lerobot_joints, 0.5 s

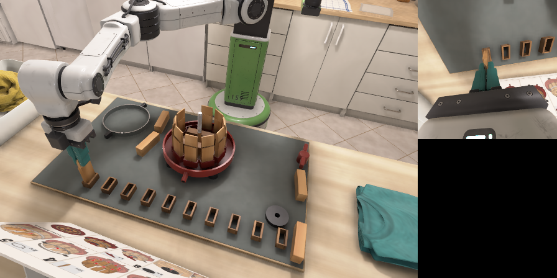R joints 50 90 -91 62 91 -89 14, 937 -298 111, 0 0 -100, 5 100 0, 7. Torso joints 383. Base. Camera 1292 97 614, -71 -15 -69, -24 97 5
{"j1.pos": 50.4, "j2.pos": 89.8, "j3.pos": -91.2, "j4.pos": 61.5, "j5.pos": 90.5, "j6.pos": -89.0, "j7.pos": 14.0, "grip.pos": 7, "t1.pos": 382.8, "forward.pos": 0.0, "left.pos": 0.0, "turn_left.pos": 0.0}

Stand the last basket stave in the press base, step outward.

{"j1.pos": 52.5, "j2.pos": 95.4, "j3.pos": -89.3, "j4.pos": 66.5, "j5.pos": 94.7, "j6.pos": -92.8, "j7.pos": 19.2, "grip.pos": 0, "t1.pos": 384.6, "forward.pos": 0.0, "left.pos": 0.0, "turn_left.pos": 0.0}
